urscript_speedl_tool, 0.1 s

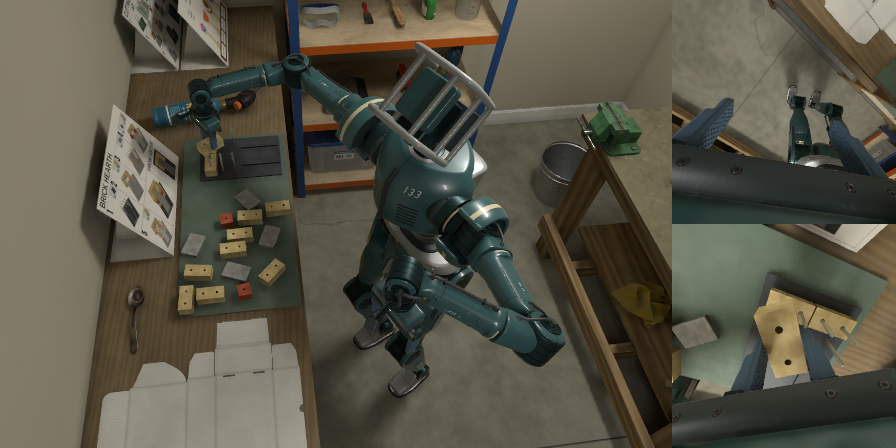R -386 1328 1310, -1 100 0, -65 -1 76, 38. L 146 1101 541, 0 100 0, -56 0 83, 110. Base. Camera 1478, 2 80 59, 100 -2 0

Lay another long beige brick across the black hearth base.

speedl(in_tool([-0.168, 0.143, 0.005, 0.07, -0.01, 1.15]), a=5) # right
rq_move(189) # right
speedl(in_tool([0.000, 0.000, 0.000, 0.00, 0.00, 0.00]), a=5) # left
rq_move(0) # left
set_base([0.000, 0.000, 0.00])
